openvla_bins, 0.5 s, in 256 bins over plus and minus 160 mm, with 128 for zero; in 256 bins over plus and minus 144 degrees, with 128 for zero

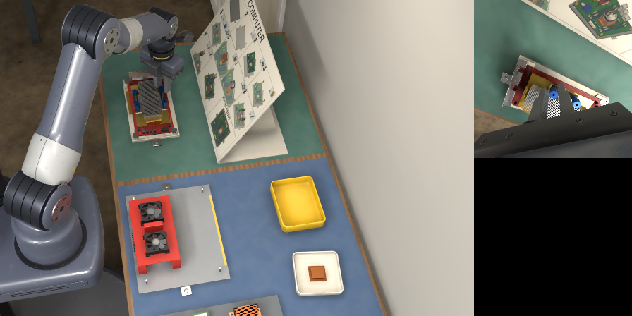R -203 -199 1867, -6 60 80, 82 48 -30, 20. Base. Camera 2269, 6 -59 -80

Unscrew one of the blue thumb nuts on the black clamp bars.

126 127 129 130 109 102 22 128 128 128
